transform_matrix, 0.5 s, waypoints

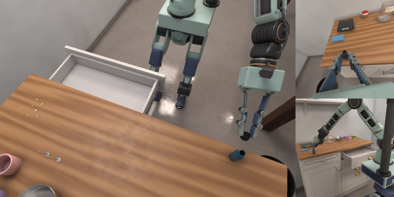R 612 376 1019, 79 14 -59, 18 -98 0, 24. Camera 876 181 1514, -45 -22 -87, -38 92 -4
matrix: 0.584 0.182 0.791 0.612 0.112 -0.983 0.144 0.376 0.804 0.005 -0.594 1.019; gripper: 0.024

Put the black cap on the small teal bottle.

matrix: 0.584 0.182 0.791 0.625 0.111 -0.983 0.144 0.381 0.804 0.004 -0.595 1.011; gripper: 0.001
